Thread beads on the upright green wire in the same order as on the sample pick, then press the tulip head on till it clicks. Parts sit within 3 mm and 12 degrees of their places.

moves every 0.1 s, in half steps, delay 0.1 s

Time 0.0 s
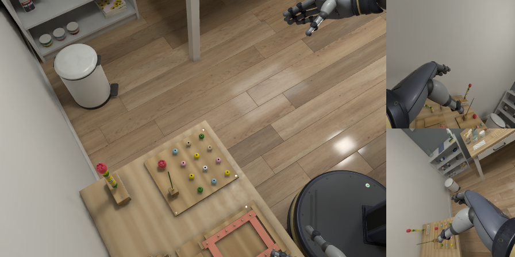C563 R565679416418538456471538588096t515488623i521606624m504606625r487607622l472604602e655687471 L546685276434538565575542551096t515512623i521394624m504394625r487393622l472396602e640746255

hold
B505500504
B518500514
B534501527
L488506498 B546502537
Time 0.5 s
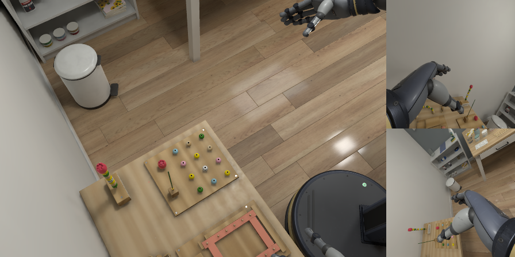C563 R557678413420537453467538586096t515488623i521606624m504606625r487607622l472604602e642687471 L544684272431537562572543554096t515512623i521394624m504394625r487393622l472396602e636746254

B550502539
R490502495 B545501534
B532501524
R516494502 B515500513
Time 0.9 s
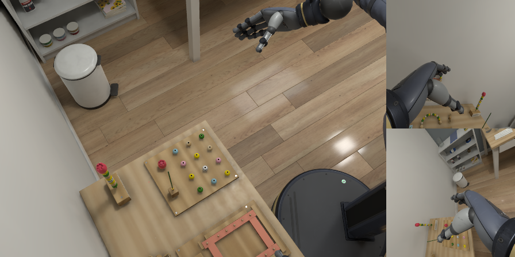C563 R527680401426538445459539583096t515488623i521606624m504606625r487607622l472604602e609688469 L528686260426538555567542561096t515512623i521394624m504394625r487393622l472396602e626746252

L516492504
hold
hold
hold
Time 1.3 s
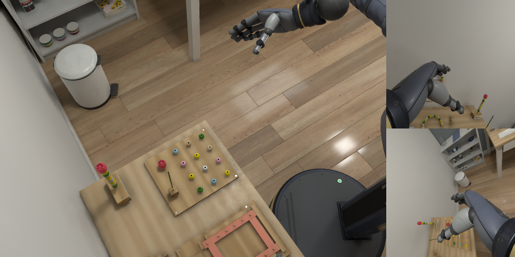C563 R529678402425537445458538582096t515488623i521606624m504606625r487607622l472604602e609688469 L531685260425537555566543562096t515512623i521394624m504394625r487393622l472396602e626746252

hold
hold
hold
hold
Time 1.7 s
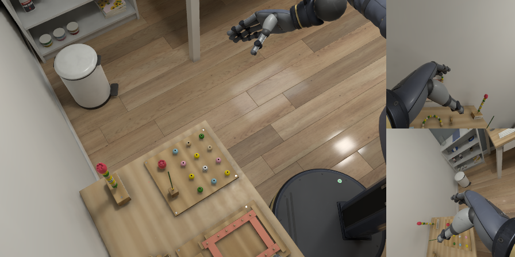C563 R528679401426538445458538582096t515488623i521606624m504606625r487607622l472604602e609688469 L530685260425538555566542562096t515512623i521394624m504394625r487393622l472396602e626746253

hold
hold
Ri499500500m500495500r500499500
Ri497500500m500471496r500482501l500495503
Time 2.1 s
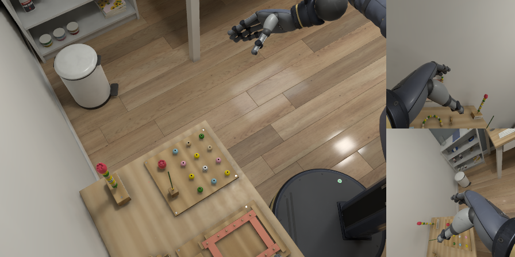C563 R528679401426538445458539582096t515488623i521606624m504606625r487607622l472604602e609688469 L530685260425538555566542562096t515512623i521394624m504394625r487393622l472396602e626746253

Ri496500500m501447477r501452490l503467506
Ri495500500m502449460r502439461l507440489
Rm502471457r502459450l507445459
Rm501491473r501485464l502474455
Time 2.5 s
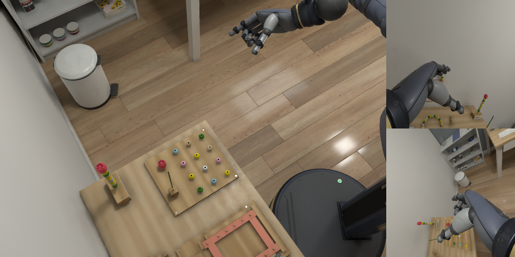C563 R528679401425537445458539582072t515488623i515605624m506545586r489542585l478542589e609688469 L530685260425538555566542562096t515512623i521394624m504394625r487393622l472396602e626746253

Rm500499490r501498482l501496472
Rm500500497l500501491
Rr500501496l501500496
Rr500500498l500500498
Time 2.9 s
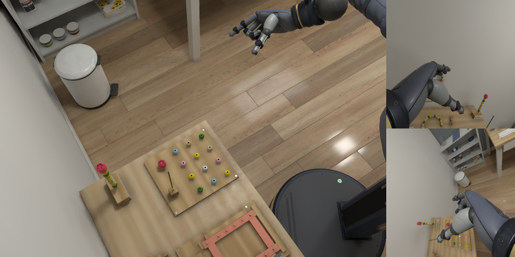C563 R528679401425537445458538582072t515488623i515605624m506544575r490540567l479539561e609688469 L530685260425538555566542562096t515512623i521394624m504394625r487393622l472396602e626746253

R500504496498498498500r500500499
R500508488492496496500
R502514480486494492500
R504518472480492490500e500502498
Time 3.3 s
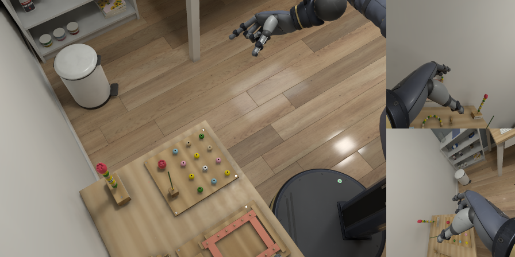C563 R528681399428537441458544579072t515488623i515605624m506544575r490540566l478539560e608688468 L530685260425538555566542562096t515512623i521394624m504394625r487393622l472396602e626746253

R506524464474490486500e502502500
R508528458466490482500e504504500
R512528450460488476500e502508500
R516526444454488472500e500508498
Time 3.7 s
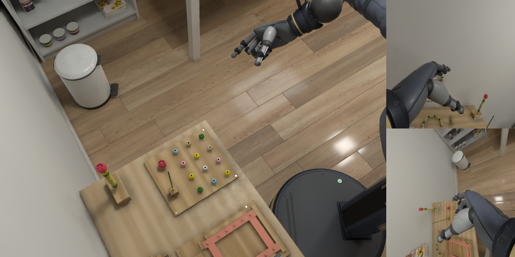C563 R530686389437530428460567562072t515488623i515605624m506544575r490540566l478539560e609690468 L530685260425538555566542562096t515512623i521394624m504394625r487393622l472396602e625746252

R520524438446490468500e502510498
R524518436440492464500e504512498
R528512434434494458500e504514496
R528502436430496452500e504514498
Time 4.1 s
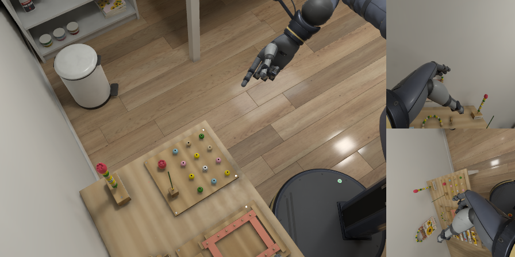C563 R536689375447510416479595524072t515488623i515605624m506544574r490540566l478539560e609692468 L530685260425538555566542562096t515512623i521394624m504394625r487393622l472396602e626746253

R526492440424498446500e504514496
R522482446420502440500e506516496
R514474456418508434500e506516496
R504466468418512428500e506516496
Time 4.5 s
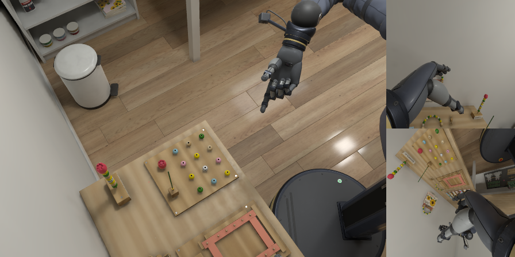C563 R540685364444484419521592467072t515488623i515605624m506544574r490540566l478539560e610695467 L530685260425538555566542562096t515512623i521394624m504394625r487393622l472396602e626746253

R490462480416514424500e506518496
R476464494414516420500e508520496
R464470508414520414500e508522494
R452480522416522412500e510522494
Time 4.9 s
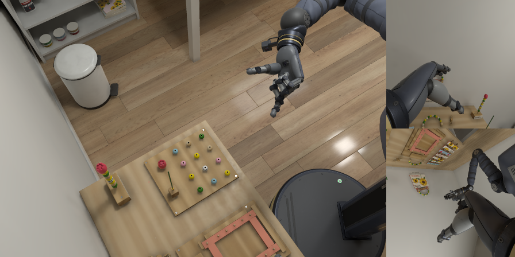C563 R535677363422480441553530421072t515488623i515605624m506544574r490540566l478539560e611699466 L530685260425538555566542562096t515512623i521394624m504394625r487393622l472396602e626746253

R440494534418524410500e510522494
R434512544418526408500e510522492
R432530550420526406500
R432550554424528406500
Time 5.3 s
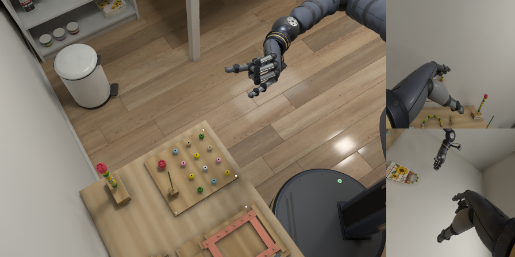C563 R520680373409511461528448419072t515488623i515605624m506544574r490540566l478539560e613703465 L530685260425538555566542562096t515512623i521394624m504394625r487393622l472396602e626746253

R438568556426528408500
R448584554430530412500
R458594552436530414500e512520494
R472602546440530416500e510516494
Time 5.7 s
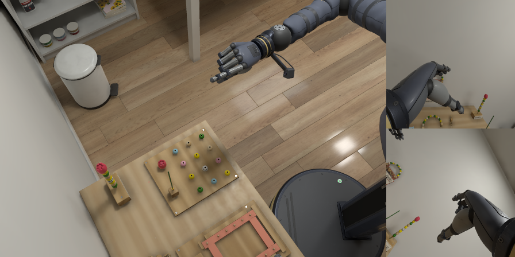C563 R510696383419546464474416453072t515488623i515605624m506544574r490540566l478539560e615706464 L530685260425538555566542562096t515512623i521394624m504394625r487393622l472396602e626746253

R484608540444530420500e510514494
R496606532450530424500e510514494
R506602526454528430500
R516596520460524436500
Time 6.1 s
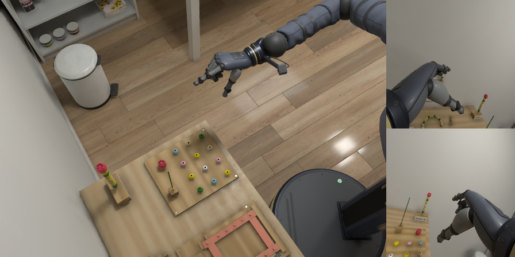C563 R509723391448571453419441501072t515488623i515605624m506544574r490540566l478539560e618710462 L530685260425538555566542562096t515512623i521394624m504394625r487393622l472396602e626746253

R522588516466522442500
R524576512472520448500
R526564506476518454500
R524552504480516462500
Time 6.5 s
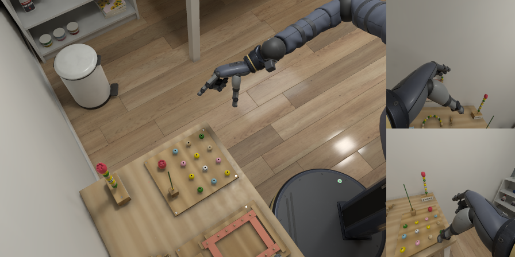C563 R515740394470575442405480524072t515488623i515605624m506544574r490540566l478539560e619711462 L530685260425538555566542562096t515512623i521394624m504394625r487393622l472396602e626746253

R522542502484512470500
R516530502490508478500
R512518502494506486500
R506508500
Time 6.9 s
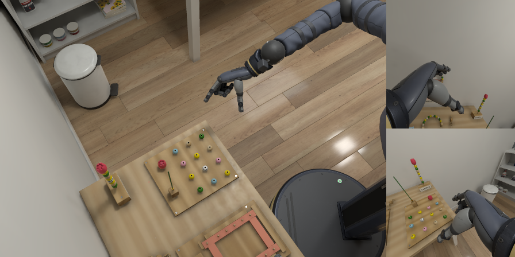C563 R519747394478574437405499532072t515488623i515605624m506544574r490540566l478539560e620712462 L530685260425538555566542562096t515512623i521394624m504394625r487393622l472396602e626746253

R502502500500500498500
hold
hold
hold
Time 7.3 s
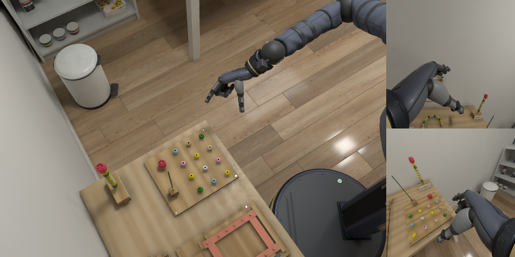C563 R519747394479574437405500532072t515488623i515605624m506544574r490540566l478539560e620711462 L530685260425538555566542562096t515512623i521394624m504394625r487393622l472396602e626746253

R500500500
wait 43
R494508498t500507502i500487502
R488518494t500512502i500482502
R478532488t500511501i500485501
R470544484t500510500i500489500
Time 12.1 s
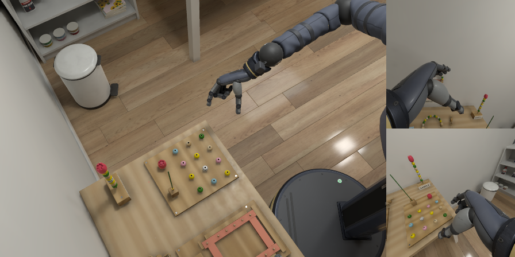C563 R516751393479574437405500532052t515499625i515589626m506544574r490540566l478539560e618715459 L530685260425538555566542562096t515512623i521394624m504394625r487393622l472396602e626746253

R462556482t500509500i500489500
R458562480t500510500i500489500
R458566478500500500500t500510500i500496500
R458566478t500509500i500496500
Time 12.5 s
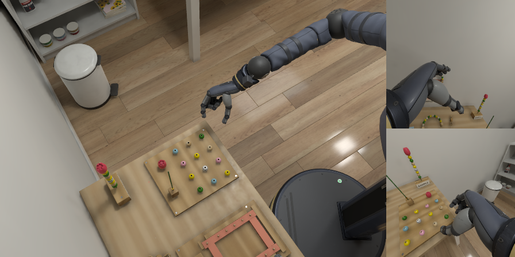C563 R508764388479574436405500531035t515510625i515577626m506544574r490540566l478539560e612723451 L530685260425538555566542562096t515512623i521394624m504394625r487393622l472396602e626746253

R460560480t500508500
R468552484500500500500t500509499i501485498m500500499r500500499l501501499
R478540490t500500499i500499500m500499500r500501500l501500500
R488530494t500501500m500500501
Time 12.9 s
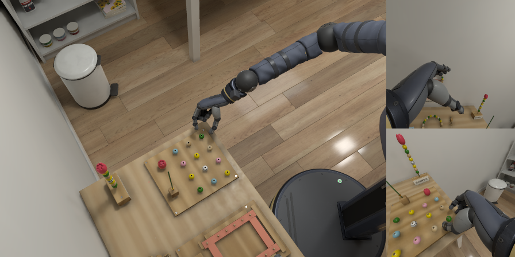C563 R501775385480574436405500531021t515520624i516568625m506543574r490540566l479539559e606728443 L530685260425538555566542562096t515512623i521394624m504394625r487393622l472396602e626746253

R494520498m500500501
R498514500t500501500
hold
hold
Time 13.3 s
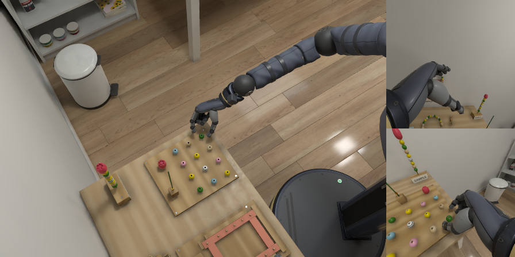C563 R500778384479574436405500531025t515519624i515574626m506543575r490541566l479539560e605729441 L530685260425538555566542562096t515512623i521394624m504394625r487393622l472396602e626746253

hold
R502508500t500504500i500496500
R502518500i500495499m500500499r500500499l500500499
R500526498t500503500i500497500r500499500l500501500
R500526498t500502499i500496499r500500499
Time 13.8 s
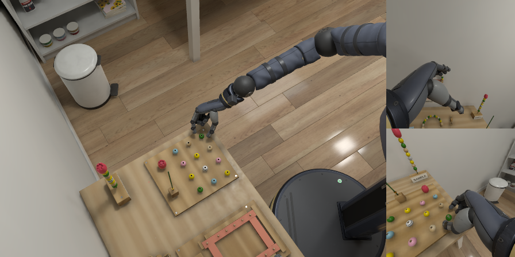C563 R500780384479574436405500531020t515522624i515571625m506543574r490541566l479539559e605729441 L530685260425538555566542562096t515512623i521394624m504394625r487393622l472396602e626746253

R500520500t500503499i500496499m500500498r500500498l500500498
R500512500t499500500i500501500m500500501r500500501l500499500
Rm500500501r500500501l500500501
Rt500499501
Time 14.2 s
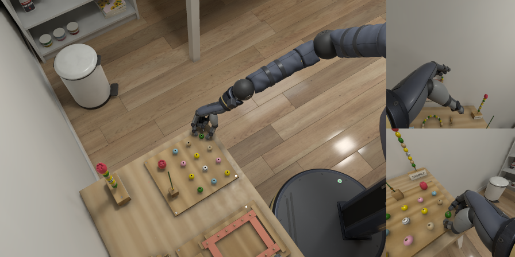C563 R500785384479574436405500531017t515524624i515569625m506543574r490540566l479539559e604730439 L530685260425538555566542562096t515512623i521394624m504394625r487393622l472396602e626746253

hold
Rt500499501
Rt500504500i500496500
Rt499505500
Rt499506500i499495500
Rt499505500i500495500
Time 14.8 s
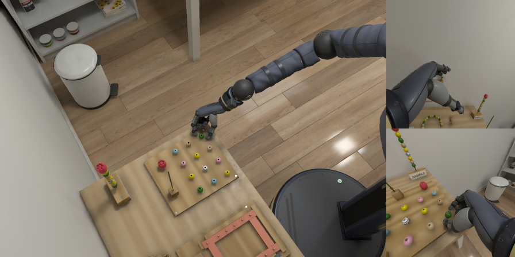C563 R500785384479574436405500531013t516527625i515567625m506543574r490540566l479539560e604730439 L530685260425538555566542562096t515512623i521394624m504394625r487393622l472396602e626746253

Rt499505500i500495500
Rt499505500i500495500
Rt499501499i500495500
R500502500t499504499i500497499
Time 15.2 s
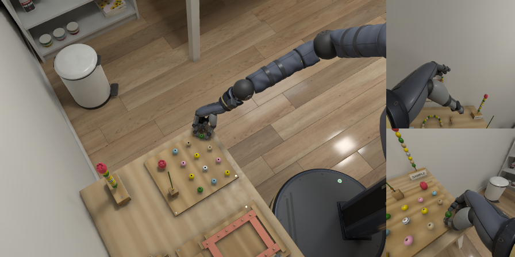C563 R500784384479574436405500531007t516531625i515563626m506543574r490540566l479539560e605730439 L530685260425538555566542562096t515512623i521394624m504394625r487393622l472396602e626746253

Rt500506498i501496498m500500498r500500498l500500498
R500500500t500507498i501495498m500500497r500500497
R500496500m500500497r500500497l500500497
R500484500m500500497r500500497
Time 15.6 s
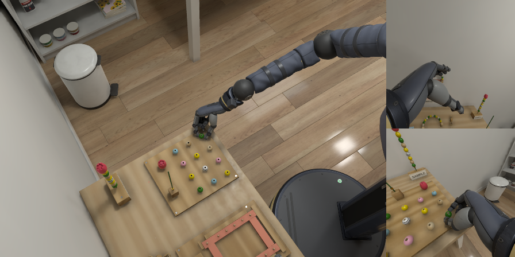C563 R500785384479574436405500531006t516532624i516562625m506544572r490540564l478539558e605730439 L530685260425538555566542562096t515512623i521394624m504394625r487393622l472396602e626746253

R500470498
R496448488m500500498r500501498l501501498
R492426474
R484418452
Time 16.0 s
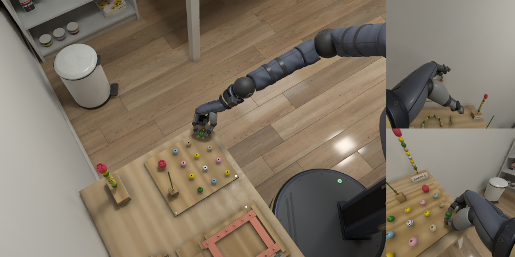C563 R500778383479574436405500531006t515532624i516562625m506544569r490541561l479540556e605729440 L530685260425538555566542562096t515512623i521394624m504394625r487393622l472396602e626746253

R478420432
R476424422500498500500
R476422422e450498462
R476422422e446494458
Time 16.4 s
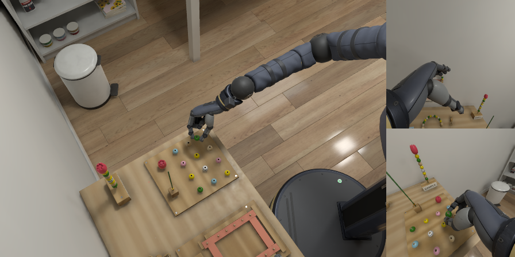C563 R496761370480574436405500531006t515532624i516562625m506544569r490541561l479540555e599730435 L530685260425538555566542562096t515512623i521394624m504394625r487393622l472396602e626746253

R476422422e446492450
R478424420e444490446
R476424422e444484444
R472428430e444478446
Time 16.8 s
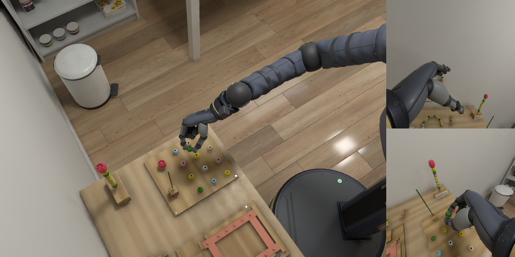C563 R490743351480574436405500530006t515532624i516562625m506544569r490541561l479540555e584728422 L530685260425538555566542562096t515512623i521394624m504394625r487393622l472396602e626746253

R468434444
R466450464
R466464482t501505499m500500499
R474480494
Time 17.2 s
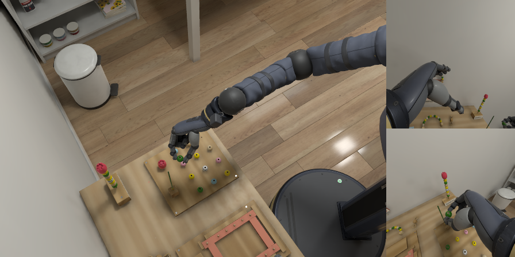C563 R483730341480574436405500530006t515532624i516562625m506544569r490541561l479540555e574722413 L530685260425538555566542562096t515512623i521394624m504394625r487393622l472396602e626746253

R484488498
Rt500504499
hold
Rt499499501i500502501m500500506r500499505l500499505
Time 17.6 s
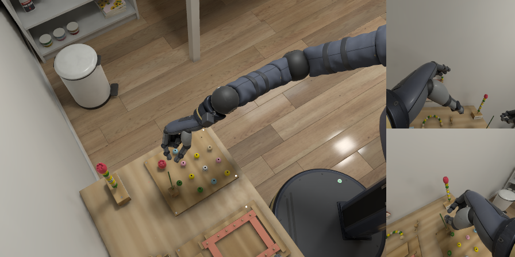C563 R480728340480574436405500530000t516537623i516557624m506544568r490541561l479540555e573720412 L530685260425538555566542562096t515512623i521394624m504394625r487393622l472396602e626746253

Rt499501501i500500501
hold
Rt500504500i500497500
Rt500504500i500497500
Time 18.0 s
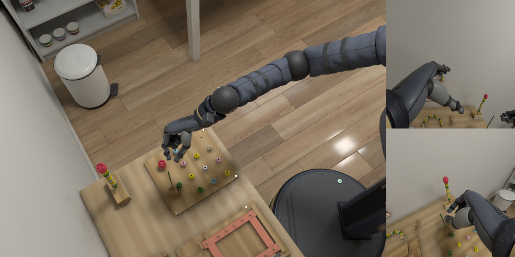C563 R480728340480574436405500530000t515537624i516558625m507544574r490540565l479539559e573721412 L530685260425538555566542562096t515512623i521394624m504394625r487393622l472396602e626746253

Rt500504500i500497500
R500502500t500491500i499507500
R500514500t500481500i499516500
R502530498502500500500t500480500i499518500
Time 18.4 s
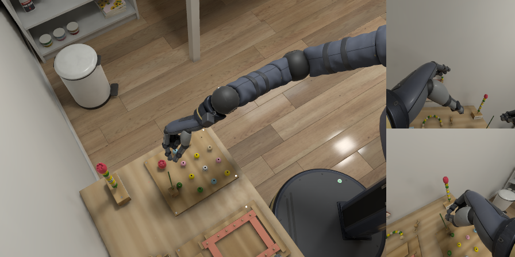C563 R480728340480574436405500530001t515536624i516559625m506544574r490540566l479539560e573721412 L530685260425538555566542562096t515512623i521394624m504394625r487393622l472396602e626746253

R502556496506500498500
R500576496508500498500
R500592496508500498500
R502600494508500498500
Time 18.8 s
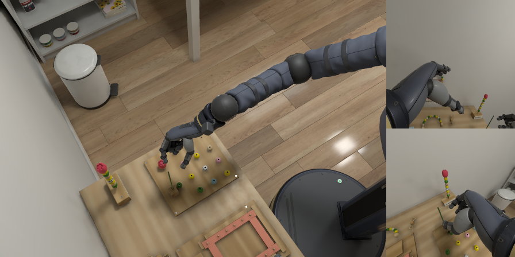C563 R480742340481577439405500530024t515520624i515574625m507544574r490540566l479539560e576725410 L530685260425538555566542562096t515512623i521394624m504394625r487393622l472396602e626746253

R502604494508500498500e516520484
R502602496508500498500e512516482
R502596496508500498500e510514478
R502586496506500498500
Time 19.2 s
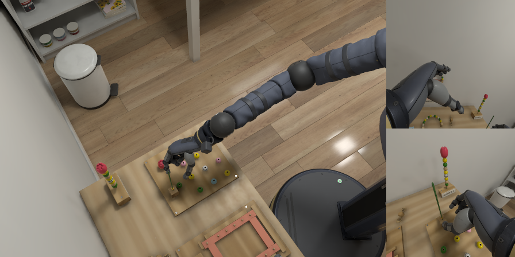C563 R481761339482581443405500530025t515519624i515574625m507544574r490540566l479539560e578728407 L530685260425538555566542562096t515512623i521394624m504394625r487393622l472396602e625746252

R502566498504502498500
R502544500
R500526500502500500500
R500514500
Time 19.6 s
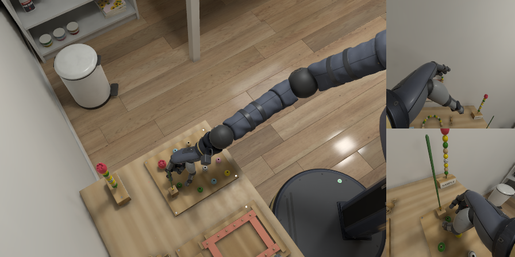C563 R481777339483583446405500531025t515519624i515574625m507544574r490540566l479539560e580730402 L530685260425538555566542562096t515512623i521394624m504394625r487393622l472396602e626746252

hold
hold
hold
hold
R500508500t500502500i500499500
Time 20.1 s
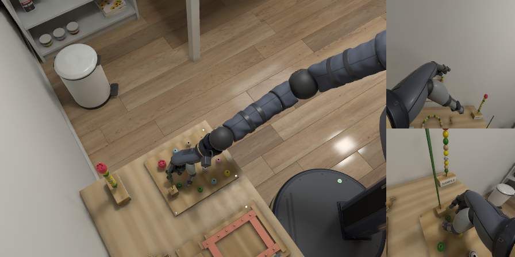C563 R481778338483583447405500530025t515519624i515574625m507544574r490540566l479539560e580731401 L530685260425538555566542562096t515512623i521394624m504394625r487393622l472396602e626746253

R500518500
R500526500t500505500i500496500m500500498r500500498l500500498
R500526500t500501500i500500501m500500501r500500501l500499500
R500520500t500504500i500496500m500500499r500500499l500500499
